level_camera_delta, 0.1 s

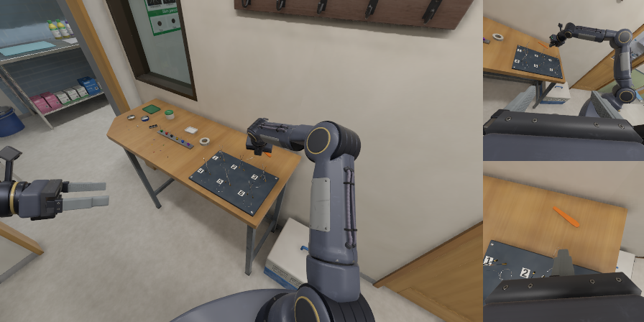R 87 611 682, 10 89 45, 97 0 -23, 0. L -334 376 276, 79 45 42, 60 -44 -67, 110. Camera 1558, 0 70 71, 100 0 0

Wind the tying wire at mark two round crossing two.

R465501545503499499500 L500500500
